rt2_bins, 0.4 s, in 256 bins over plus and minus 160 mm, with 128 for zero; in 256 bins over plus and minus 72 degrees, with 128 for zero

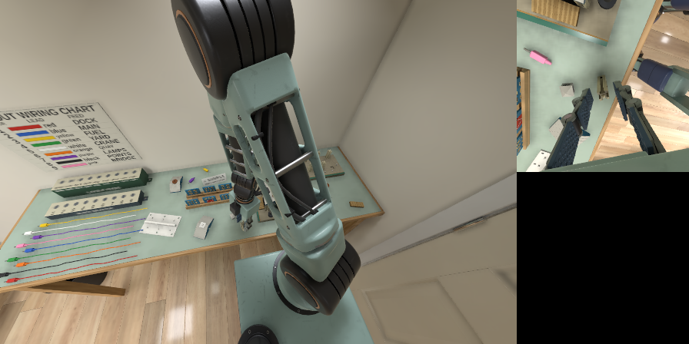R 268 128 67, -7 12 -99, -85 -52 0, 40. Base. Head -11 52. Camera -6 120 740, 60 -12 -79, -20 -98 0

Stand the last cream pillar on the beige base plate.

0 128 128 124 128 128 128 182 128 128 128 128 128
